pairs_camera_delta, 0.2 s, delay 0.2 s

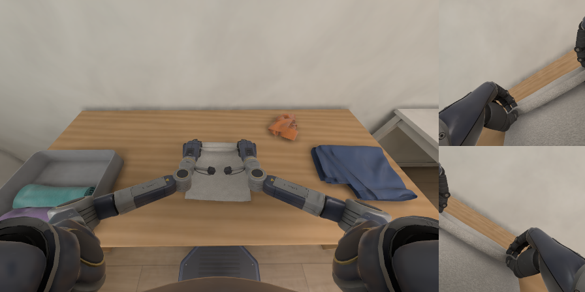R 101 14 741, -10 2 99, 1 -100 2, 0, tips 16 42 122, 21 58 125, 4 57 125, -13 52 122, -28 54 110. L -100 14 740, 10 2 99, 2 100 -2, 1, tips 16 -42 122, 21 -59 125, 4 -59 125, -12 -54 121, -28 -55 109. Base. Head 0 52. Camera 1424, 0 -62 -79

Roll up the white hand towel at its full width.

R: position x=+2 y=-2 z=-1 rotation rx=+2.4 ry=+0.2 rz=+0.1 grip=-1 thumb thumb_x=+1 thumb_y=+7 thumb_z=-2 index index_x=+0 index_y=-8 index_z=-2 middle middle_x=+0 middle_y=-4 middle_z=-1 ring ring_x=+0 ring_y=+0 ring_z=+0 little little_x=+0 little_y=+1 little_z=+0 | L: position x=-3 y=-1 z=-1 rotation rx=+2.1 ry=-0.2 rz=-0.1 grip=-1 thumb thumb_x=+0 thumb_y=-7 thumb_z=-3 index index_x=-1 index_y=+8 index_z=-2 middle middle_x=+0 middle_y=+5 middle_z=-2 ring ring_x=+0 ring_y=+0 ring_z=+0 little little_x=+0 little_y=+0 little_z=+0 | base forward=+0 left=+0 turn_left=+0.0 | head pan=+0.1 tilt=+0.0
